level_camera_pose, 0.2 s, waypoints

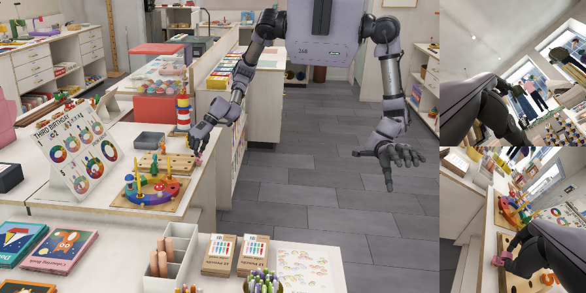R -98 718 1546, -18 98 5, -66 -9 -74, 5, tips 15 31 124, 22 60 125, 5 43 74, -11 40 66, -27 38 59. L 476 510 939, -8 45 -89, 3 89 45, 96, tips 15 12 123, 26 -105 124, 5 -106 125, -16 -106 122, -40 -102 103. Base. Camera 779, 0 41 91, 100 1 0
R475679636482598505434491426005t500500500i500500500m500500500r500500500l500500500 L619627485492545411503589545096t500500500i500500500m500500500r500500500l500500500 B500500500

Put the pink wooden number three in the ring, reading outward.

R475679637482598505434491426003t500502501i500497501m500500501
